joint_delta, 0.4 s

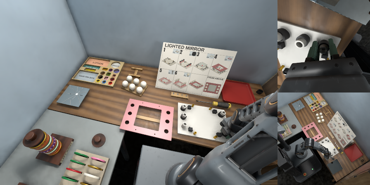R joints 38 20 134 -20 16 46, 330 -231 815, 9 -19 -98, -90 -43 0, 29. Torso joints 442. Base. Head 11 52. Camera 13 181 1463, 60 12 -79, 19 -98 0

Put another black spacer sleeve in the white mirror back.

R499504500494496506510 B500500500
